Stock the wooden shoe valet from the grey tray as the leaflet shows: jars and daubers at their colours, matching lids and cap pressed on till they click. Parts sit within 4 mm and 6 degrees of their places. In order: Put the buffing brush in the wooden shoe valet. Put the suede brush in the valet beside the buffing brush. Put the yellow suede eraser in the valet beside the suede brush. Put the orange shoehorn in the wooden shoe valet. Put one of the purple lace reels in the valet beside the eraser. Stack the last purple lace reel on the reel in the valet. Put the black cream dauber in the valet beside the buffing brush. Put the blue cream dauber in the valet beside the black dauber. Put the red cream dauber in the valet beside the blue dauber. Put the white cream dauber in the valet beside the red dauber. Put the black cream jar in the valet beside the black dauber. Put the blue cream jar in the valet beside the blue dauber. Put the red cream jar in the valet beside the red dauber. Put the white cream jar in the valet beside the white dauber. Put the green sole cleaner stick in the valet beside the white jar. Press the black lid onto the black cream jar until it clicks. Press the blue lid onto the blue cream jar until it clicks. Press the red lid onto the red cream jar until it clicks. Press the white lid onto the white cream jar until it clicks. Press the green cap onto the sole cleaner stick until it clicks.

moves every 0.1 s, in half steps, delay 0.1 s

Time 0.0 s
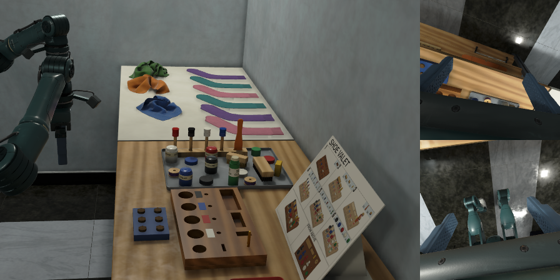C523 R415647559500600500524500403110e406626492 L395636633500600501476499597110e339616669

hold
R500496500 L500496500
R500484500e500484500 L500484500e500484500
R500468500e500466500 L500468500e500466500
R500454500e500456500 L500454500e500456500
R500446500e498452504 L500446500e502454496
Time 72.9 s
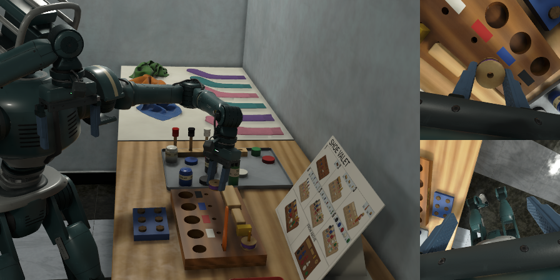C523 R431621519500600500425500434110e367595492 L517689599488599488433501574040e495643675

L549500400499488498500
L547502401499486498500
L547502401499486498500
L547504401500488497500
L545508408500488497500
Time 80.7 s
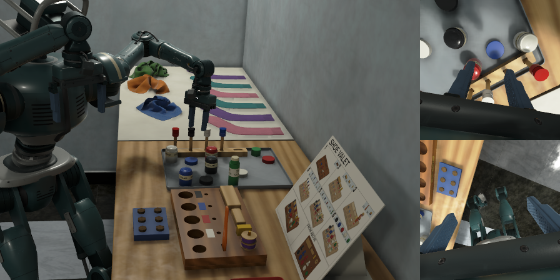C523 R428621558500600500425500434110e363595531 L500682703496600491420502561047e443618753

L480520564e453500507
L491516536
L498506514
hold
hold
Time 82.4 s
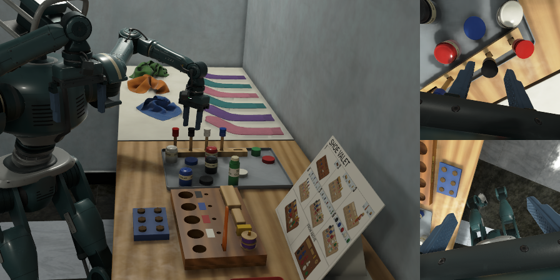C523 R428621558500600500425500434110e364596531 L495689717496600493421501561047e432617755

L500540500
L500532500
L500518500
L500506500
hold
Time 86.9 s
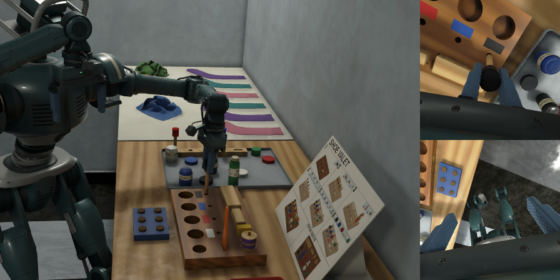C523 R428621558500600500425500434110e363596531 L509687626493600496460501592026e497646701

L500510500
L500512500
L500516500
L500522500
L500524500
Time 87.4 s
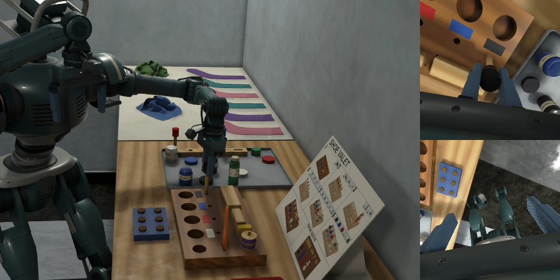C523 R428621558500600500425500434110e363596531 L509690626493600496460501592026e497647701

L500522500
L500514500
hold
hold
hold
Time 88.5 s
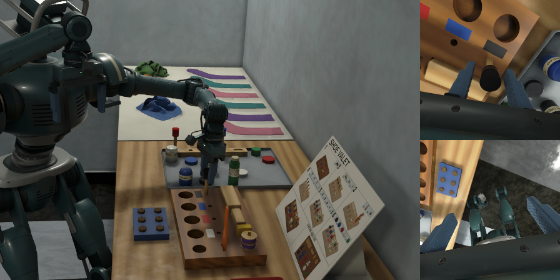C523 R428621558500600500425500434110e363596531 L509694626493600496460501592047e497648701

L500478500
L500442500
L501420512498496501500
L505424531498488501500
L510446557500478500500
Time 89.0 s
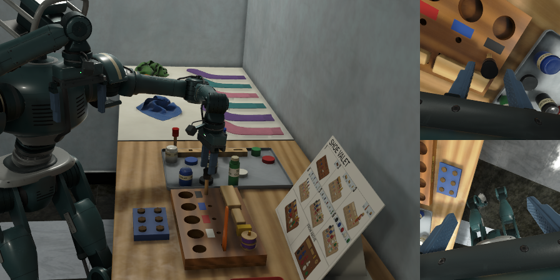C523 R428621558500600500425500434110e363596531 L509684626493600495459501591047e497645702

L513472579500468500500
L515490593501464502500
L516498597501462502500
L518500596500462500500
L516502597500462500500
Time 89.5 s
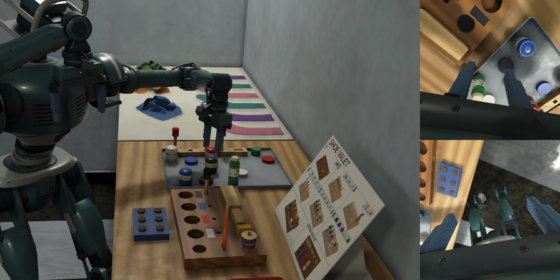C523 R428621558500600500425500434110e363596531 L513677647494600493435501576047e490639720

L516502597502462499500
L515502595502462499500
L517504594500464500500
L518504596500464500500
L516504597501462502500e445472540
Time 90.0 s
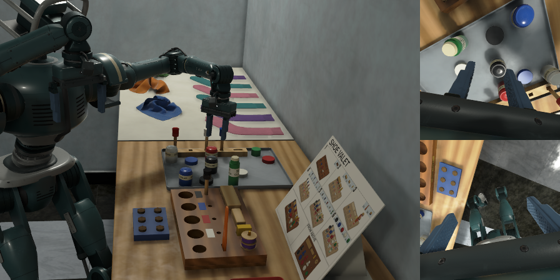C523 R428621558500600500425500434110e363596531 L517678673497600492413502549047e474630738

L516504597501462502500e445480537
L518506596500462500500
L518506596500462500500
L516508597500464500500
L516510597502464499500
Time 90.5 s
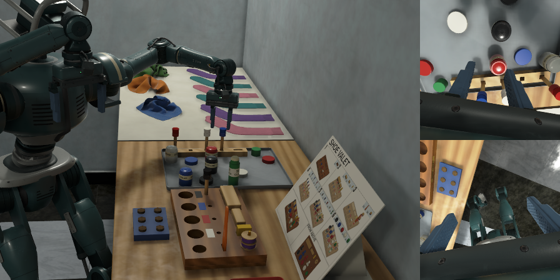C523 R428621558500600500425500434110e363595531 L522679699499600491401501516047e460623747

L515516588502466499500
L513526575500470500500
L509526553500480500500
L505514524502490499500
hold
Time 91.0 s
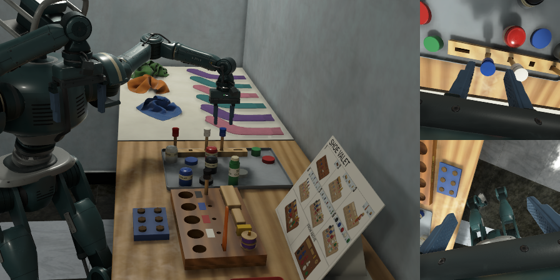C523 R428621558500600500425500434110e363595531 L525684720502600491401501488047e453620750

hold
hold
L498516501
L498532501
L500542500
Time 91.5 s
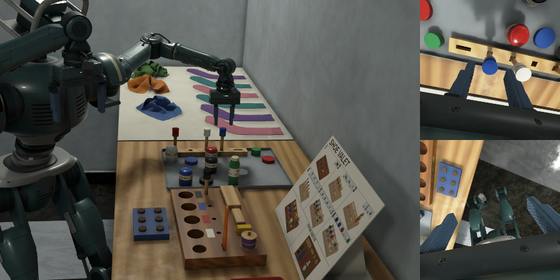C523 R428621558500600500425500434110e363595531 L525686721503600492401501487047e453620750

L502542499
L500538500
L500532500
L500518500
L500506500
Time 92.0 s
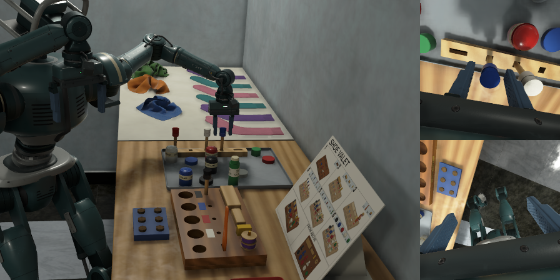C523 R428621558500600500425500434110e363595531 L525696721502600492401501487047e455621749

hold
hold
L500500500498500501460
L500500500498500501460
L500500500500502500460
L500500500500502500463
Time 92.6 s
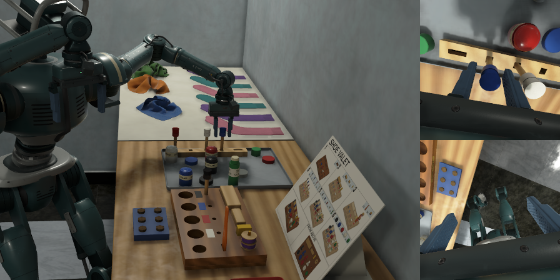C523 R428621558500600500425500434110e363595531 L525697721502600491401501487037e455621749

L500500500500500500500
hold
hold
hold
L500472500e491504504
L500442497
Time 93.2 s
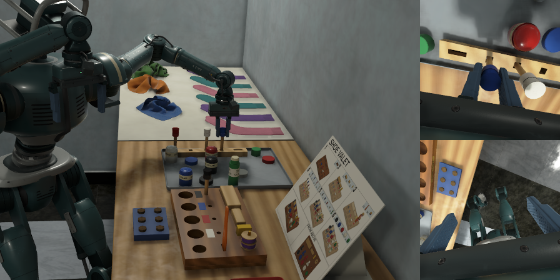C523 R428621558500600500425500434110e363595531 L525697721502600491401501488026e455621749

L502418486500498500500
L508412470501496502500
L513420446501492502500
L517432425500490500500
L517448411500488500500
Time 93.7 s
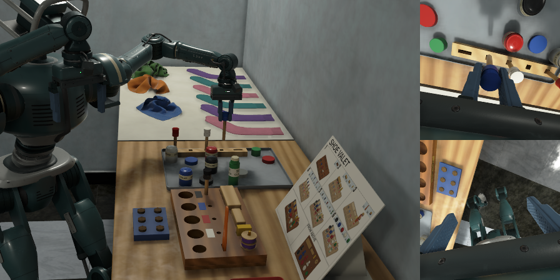C523 R428621558500600500425500434110e364596531 L527677714502600491401501484026e456620749

L515460402500488500500
L513470399500486500500
L511478396500486500500
L507484394500486500500
L502488394500486500500
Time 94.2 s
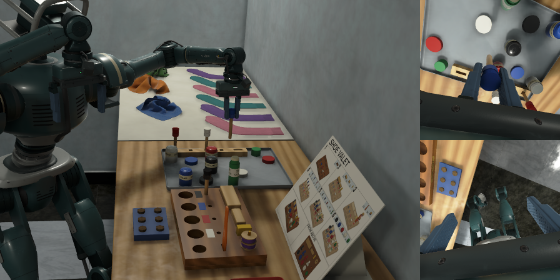C523 R428621558500600500425500434110e364596531 L530667689503600492404501473026e471627740

L498490395499486498500
L494494393499486498500e558536433
L491496393500484500500e553528430
L487500393500484500500
L482502394500486500500
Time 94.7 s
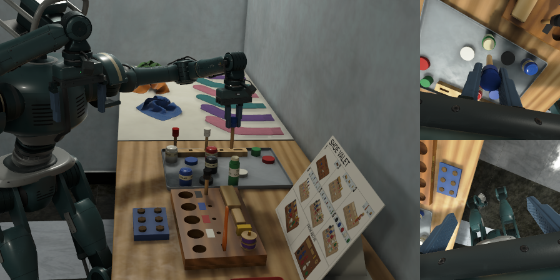C523 R428621558500600500425500434110e363595531 L529664660504600492408501460026e488637723

L476506396498486501500e536512424
L473508398497486500500e530500429
L470512401499486498500e525494430
L467518400500486500500e521500427
L464526403500486500500e517504428
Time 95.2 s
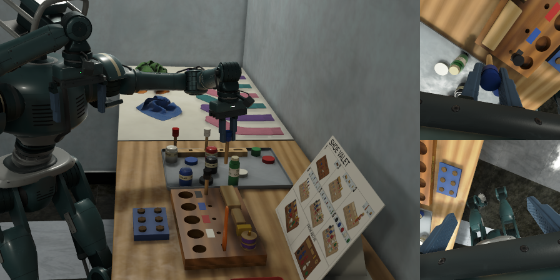C523 R428621558500600500425500434110e364596531 L523666633505600492415500448026e497639703

L461538409498486501500e511518430
L463548418497488500500e507522438
L470562438499492498500
L479568458500494500500
L489560478
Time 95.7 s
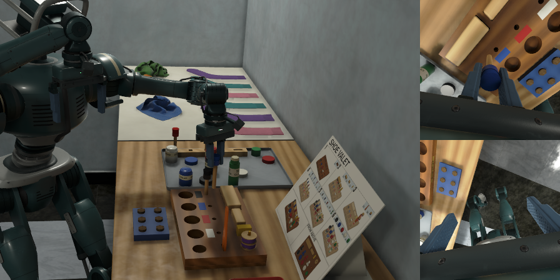C523 R428621558500600500425500434110e364596531 L514677610506600493421501439026e500644686

L497546492
L499526498
hold
hold
hold
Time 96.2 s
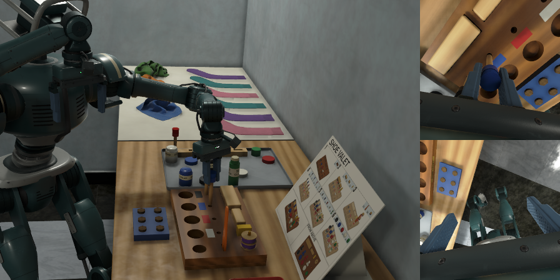C523 R428621558500600500425500434110e364596531 L512687607505600493422500437026e500648684

hold
L500502500
L500506500499500498500
L500510500
L500512500
L500518500
L501522502
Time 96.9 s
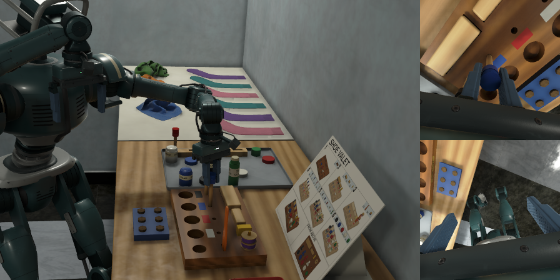C523 R428621558500600500425500434110e364596531 L512689607506600492422500438026e500648685

L501524502
L500522500
L500514500
hold
L500500500
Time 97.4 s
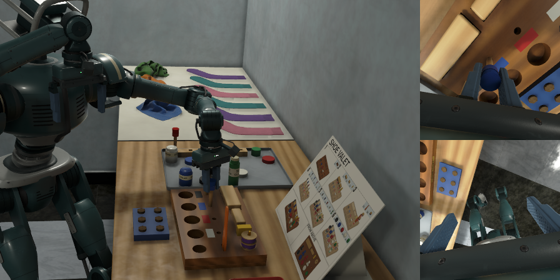C523 R428621558500600500425500434110e364596531 L512694607506600492422500438026e499650686

hold
L500500500500500500521
hold
hold
hold
L500494500
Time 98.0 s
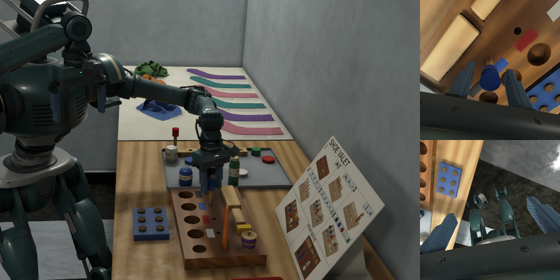C523 R428621558500600500425500434110e364596531 L512694607506600492422500438047e499650686

L500464500
L498434504
L492428523501496502500
L486440549503492500500
L478464575504490502500
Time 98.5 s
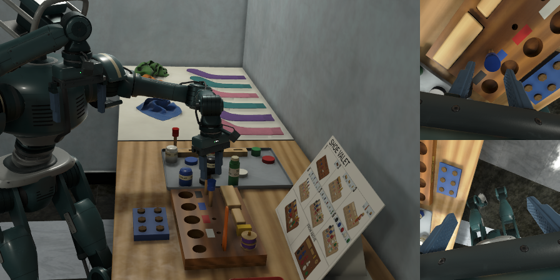C523 R428621558500600500425500434110e364596531 L511682611506600493423500436047e500646686

L473484592504488505500
L471496600504488505500
L470498601504486505500
L469500600505486504500
L469500600505486504500
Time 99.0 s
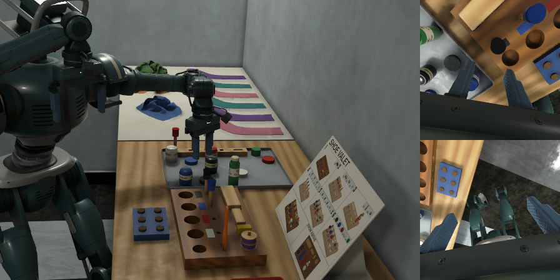C523 R428621558500600500425500434110e364596531 L504678635504600496431500428047e495643708

L470502601504488505500
L470502601504488505500
L470502601504486505500
L470502601504486505500
L470502601504486505500
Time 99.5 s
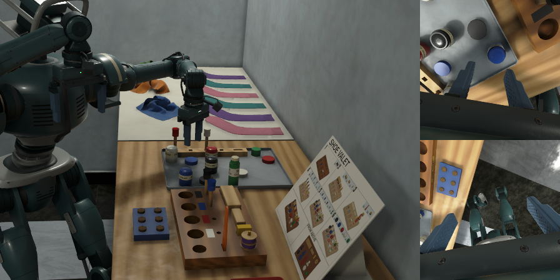C523 R428621558500600500425500434110e364596531 L496678662501600499440500420047e480633733

L469502600504486505500
L470502598504488505500e396454558
L470504598504488505500e394464548
L470506598502486506500e389472541
L469506600502486506500
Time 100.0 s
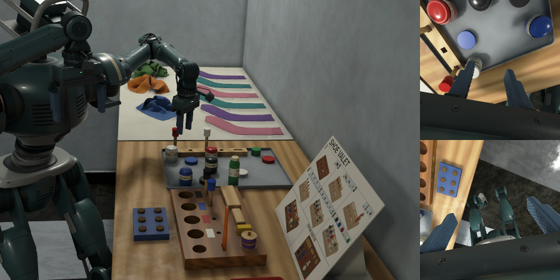C523 R428621558500600500425500434110e363596531 L488680689497600502450500413047e453620750

L470506598502488503500
L472510597502488503500
L477518581502488503500
L483526562502492503500
L490518534
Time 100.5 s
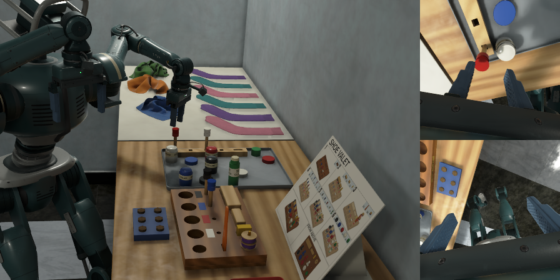C523 R428621558500600500425500434110e363596531 L481683713493600502460499408047e426614755

L495506511501498502500e494508502
L500500500e501506502
hold
hold
L500514500502500499500
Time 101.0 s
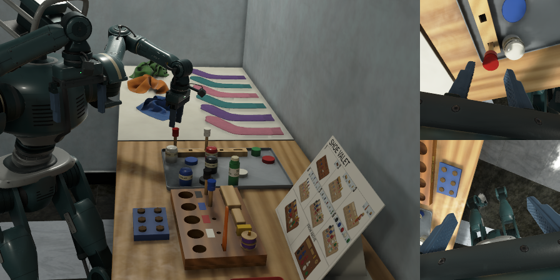C523 R428621558500600500425500434110e363596531 L480685715492600503462499408047e422615755

L500532500
L502542499
L502542499
L500538500
L500532500
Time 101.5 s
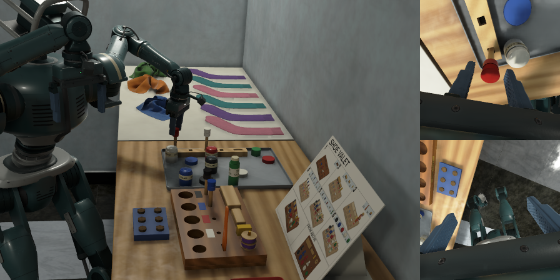C523 R428621558500600500425500434110e364596531 L480694715493600503462500408047e425615755

L500518500
hold
hold
hold
L500500500500500500460
L500500500500500500460
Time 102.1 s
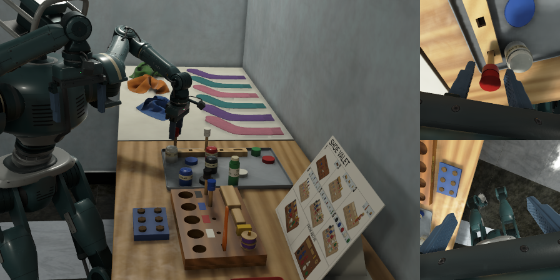C523 R428621558500600500425500434110e364596531 L480697715493600503462500408047e427616755

L500500500500500500460
L500500500500500500466
hold
hold
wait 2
L499472498e488502501
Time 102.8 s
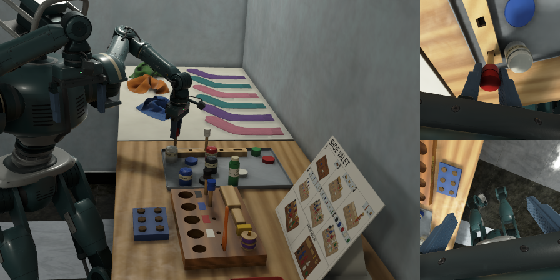C523 R428621558500600500425500434110e364596531 L480697715493600503462500408025e427616755

L500442497e483500500
L504422485e490494500
L508418467500498500500e512490496
L516428441501496502500e548498497
L523444419501494502500
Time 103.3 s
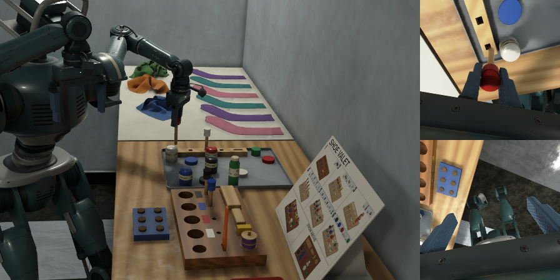C523 R428621558500600500425500434110e363596531 L481682712493600503462501407025e425615755

L525460405498494501500
L526470400498494501500
L527476398500494500500
L529480397500494500500
L529482397497494500500
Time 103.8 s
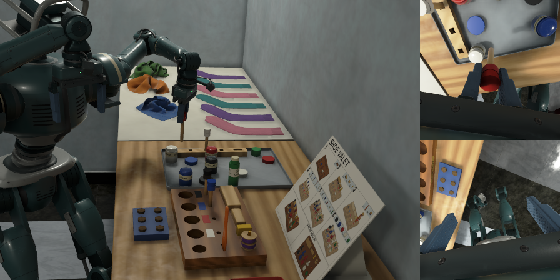C523 R428621558500600500425500434110e363596531 L487671688492600503467501406025e452617750

L527482398497494500500
L527482398500492500500
L527484398500492500500
L527484398500494500500e591566384
L527482398500494500500e572534388
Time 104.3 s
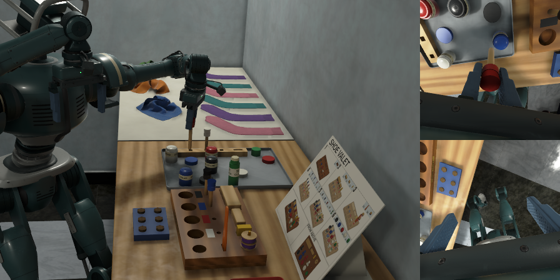C523 R428621558500600500425500434110e363596531 L495666661492600502474500404025e483635729

L526480397499494498500e557504392
L526482397499494498500e544488401
L527482398499494498500e534482404
L527484398499494498500e527468408
Re500500500 L527486398497494500500e516456414
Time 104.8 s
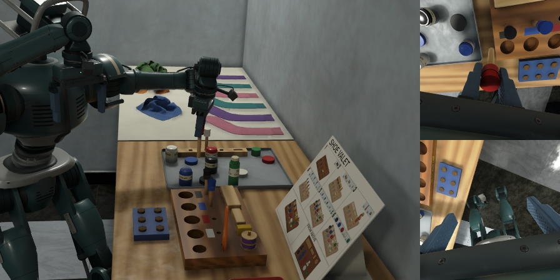C523 R428621558500600500425500434110e364595531 L502660634492600502479500402025e498637701

L527486398497494500500e510450416
L527490398497494500500e503446416
L527502398499494498500e496448414
L528522403499492498500e492472414
L527544411497494500500
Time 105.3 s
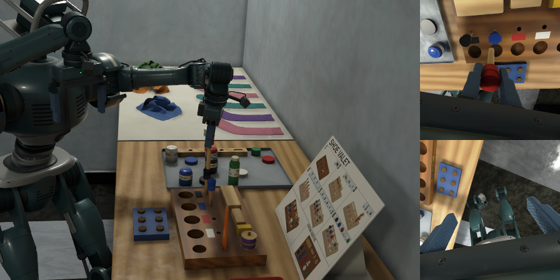C523 R428621558500600500425500434110e363595531 L509658607492600502485500401025e500624677

L521572430497496500500
L515590449
L509596471498498501500
L507590485
L504572495
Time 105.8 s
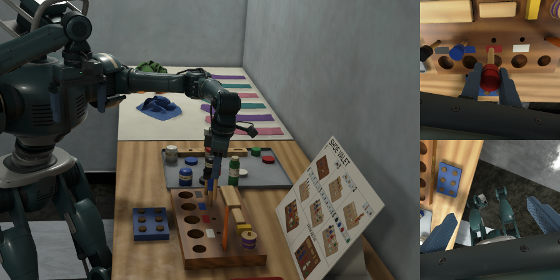C523 R428621558500600500425500434110e363596531 L514675590492600501489500401025e499630662

L502550499
L500526500
hold
hold
hold
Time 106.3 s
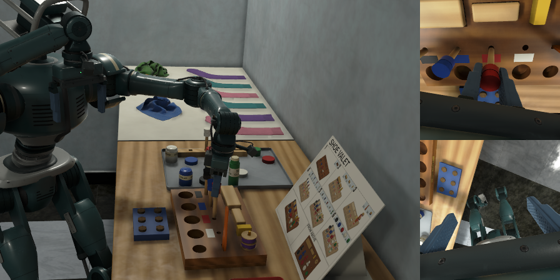C523 R428621558500600500425500434110e363596531 L514687589491600500489499401025e499635661

L498504501
L498508501502500499500
L500512500
L500512500
L500518500
L500522500
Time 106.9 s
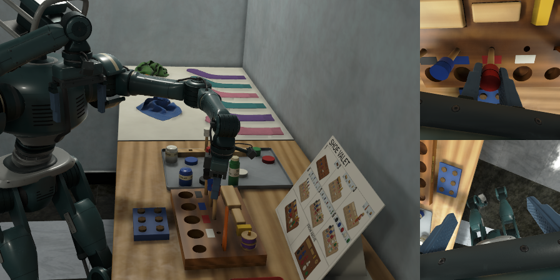C523 R428621558500600500425500434110e363596531 L514689589492600501489500401025e499636661

L500524500
L500522500
L500514500
hold
hold
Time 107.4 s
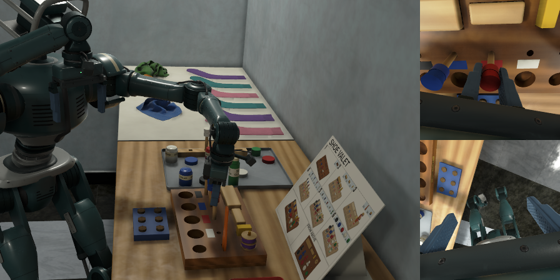C523 R428621558500600500425500434110e363596531 L514694589492600501489500401025e499638661

hold
L500500500500500500521
hold
hold
hold
hold
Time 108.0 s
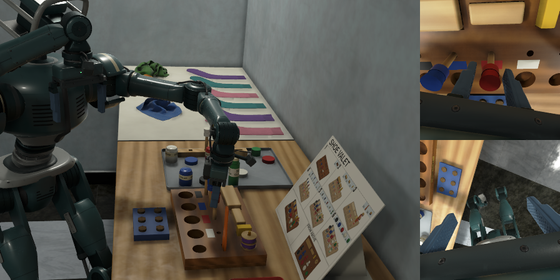C523 R428621558500600500425500434110e363596531 L514694589492600501489500401046e499638661

hold
L500478500
L500442500
L500416510
L500416527499502498500
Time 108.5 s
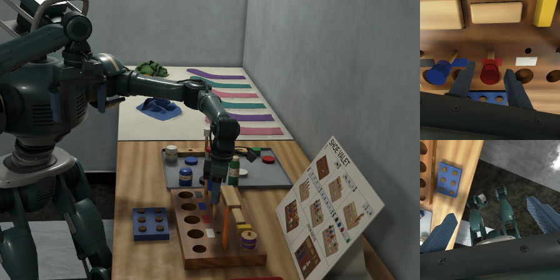C523 R428621558500600500425500434110e363596531 L514689589492600501489500401046e499636661

L498438556499504498500
L498468586500506497500
L498490606500506497500
L497498611499506496500
L495500612499508496500
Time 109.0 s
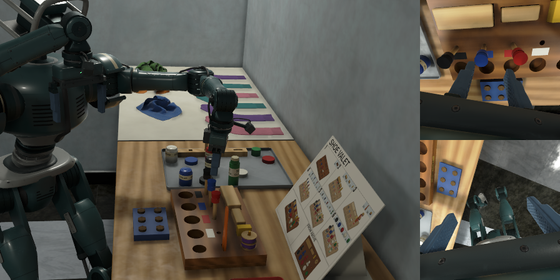C523 R428621558500600500425500434110e363596531 L514675606494600501485500401046e501631679

L497502611500508497500
L497504611500508497500
L497504611500506497500
L497504611500506497500
L497506611500508497500
